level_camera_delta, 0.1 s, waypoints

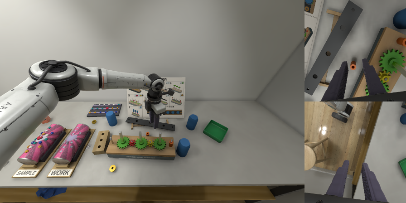R 379 244 52, 0 100 0, -12 0 99, 30. L 10 456 380, -1 100 0, 47 0 -88, 34. Base. Head 10 38. Camera 573, 0 61 79, 100 0 0

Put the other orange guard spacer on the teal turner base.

R500500500500499500500 L473531496501487499500 B500500500 E499500
